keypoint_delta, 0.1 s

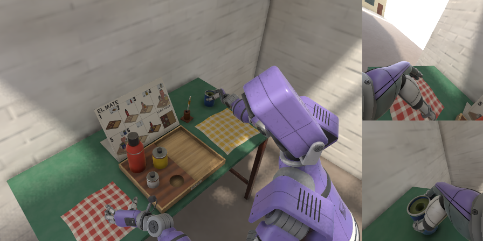R 182 1090 1381, -73 57 37, 45 0 89, 62, tips 16 13 124, 20 93 128, 4 87 125, -13 89 121. L -229 981 573, -31 50 81, 93 -1 36, 95, tips 15 8 124, 21 -102 126, 4 -102 126, -12 -102 122. Base. Camera 1154, 0 68 73, 100 0 0

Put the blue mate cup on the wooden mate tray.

R500494500507500515493500485t500519497i500494500m501485498r500497500 L500500500t500500500i500500500m500500500r500500500 B500500500
